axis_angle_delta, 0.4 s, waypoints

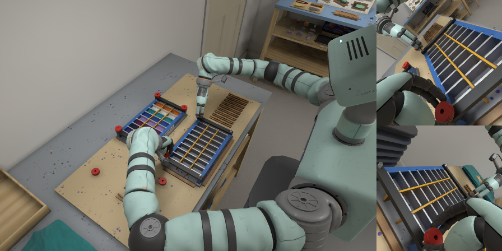R 510 -126 87, 0 0 -100, -27 96 1, 22, tips 12 23 105, 20 57 105, 6 58 105. L 508 132 76, 0 1 -100, -9 100 1, 32, tips 13 -17 105, 20 -61 105, 5 -62 105. Base. Camera 195 530 784, 34 -59 -73, -84 -54 5

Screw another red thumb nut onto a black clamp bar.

right position: 0.0 0.0 -0.4; rotation: 0.01 0.02 -1.00 6.9; gripper: 0.7; thumb: 0.1 0.7 -0.2; index: 0.0 -0.4 -0.1; middle: 0.0 -0.3 -0.1
left position: 0.0 0.0 0.0; gripper: 3.1; thumb: 0.0 0.0 0.0; index: 0.0 0.0 0.0; middle: 0.0 0.0 0.0
base: 0.0 0.0 0.0
